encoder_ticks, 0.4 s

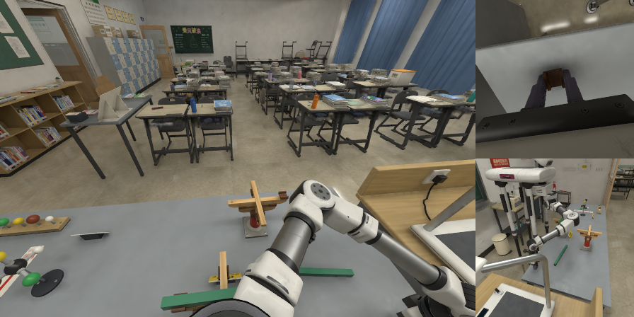R joints 36 88 106 99 94 75 40, 287 -504 16, 0 0 -100, -7 100 0, 29. Torso joints 676. Base. Camera 257 -10 683, 80 -9 -59, -11 -99 0
2455,3054,3251,3179,3120,2899,2504,29,676,0,0,2048

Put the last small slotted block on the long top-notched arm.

2362,3120,3196,3285,3068,2938,2415,0,676,0,0,2048
